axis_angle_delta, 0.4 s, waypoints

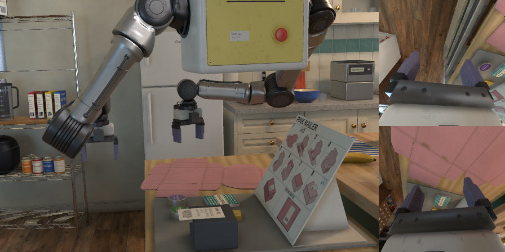R 406 44 182, 0 0 -100, 32 -95 0, 86. L 323 367 162, 0 0 -100, -12 -99 0, 89. Base. Camera -1168 486 506, 95 -27 -17, -28 -96 -3

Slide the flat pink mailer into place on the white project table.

right position: -6.2 -2.6 -3.0; rotation: 0.00 0.01 1.00 30.4; gripper: 2.8
left position: 1.4 -8.8 -1.9; rotation: -0.02 -0.02 -1.00 11.2; gripper: 3.1
base: 0.0 0.0 0.0
